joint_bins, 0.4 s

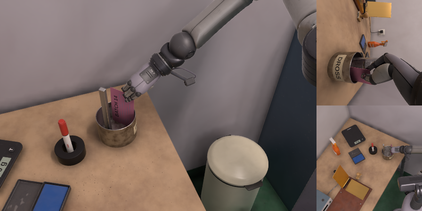R joints 66 124 75 115 -110 5 -25, 317 -509 880, 37 -46 -81, 90 40 18, 0, tips 12 28 104, 14 42 105, 5 37 56, -8 35 49. Torso joints 767. Camera 615 81 1525, -39 -58 -72, -83 55 0

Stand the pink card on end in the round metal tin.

128 128 128 128 128 128 128 39 128 125 128 128 135 128 128 128 131 128 127 132 128
